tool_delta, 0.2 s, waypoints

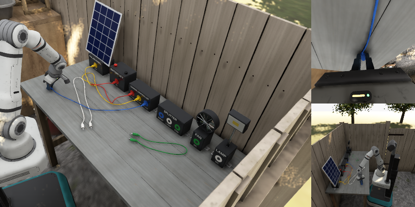R -540 971 1213, -40 90 14, -32 0 -95, 13. Base. Camera 986, 7 65 76, 99 -11 0

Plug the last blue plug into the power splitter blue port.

R515509449500500500488
